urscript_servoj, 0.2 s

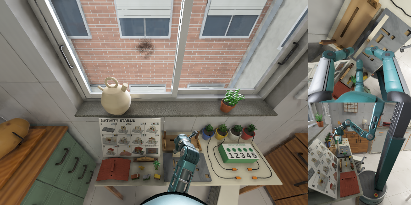R joints 3 0 121 23 -69 145, 486 26 180, 31 1 -95, -82 -51 -27, 33, tips 0 -25 152, 22 12 153, -21 12 152. Torso joints 723. Base. Head 25 43. Camera 105 35 884, 66 31 -68, 42 -91 0
servoj([0.0470, -0.0023, 2.1093, 0.4096, -1.2031, 2.5375])
rq_move(197)
set_thumb([0.000, -0.025, 0.152])
set_index([0.022, 0.012, 0.153])
set_middle([-0.021, 0.012, 0.152])
set_torso([0.723])
set_base([0.000, 0.000, 0.0000])
set_head([0.4385, 0.7513])

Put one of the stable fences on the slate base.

servoj([0.0116, -0.0223, 2.0897, 0.5033, -1.1434, 2.3958])
set_thumb([0.000, -0.026, 0.152])
set_index([0.022, 0.013, 0.153])
set_base([0.000, 0.000, -0.0001])
